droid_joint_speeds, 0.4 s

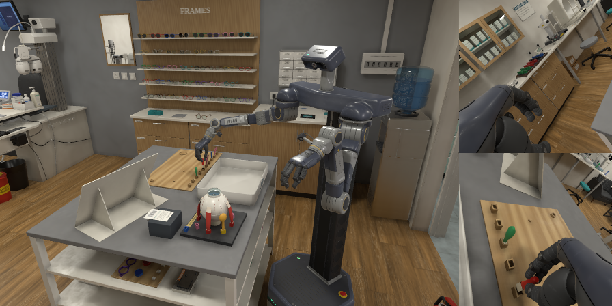R joints 98 70 -89 62 98 -54 -42, 390 -620 929, 0 7 -100, 100 -5 0, 4, tips 15 37 124, 24 55 125, 6 56 125, -10 40 62, -21 39 56. L joints 24 36 -9 130 13 -104 4, 476 265 1172, 39 1 -92, -92 -10 -39, 39, tips 15 -20 124, 24 -74 125, 6 -73 125, -10 -40 66, -22 -39 59. Torso joints 659. Base. Camera 1162 981 1688, -48 -79 -38, -85 52 -2

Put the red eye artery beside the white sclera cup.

[0.00, 0.21, -0.11, 0.61, -0.23, 0.09, 0.76, 1.00, 0.000, 0.000, 0.000, 0.000, 0.000, 0.000, 0.000, 0.000, 0.000, 0.000, 0.002, -0.005, -0.002, 0.003, -0.005, 0.00, 0.01, 0.00, 0.00, 0.00, -0.01, 0.00, 0.60, 0.000, 0.000, 0.000, 0.000, 0.000, 0.000, 0.000, 0.000, 0.000, 0.000, 0.000, 0.000, 0.000, 0.000, 0.000, -0.002, 0.000, 0.000, 0.000]
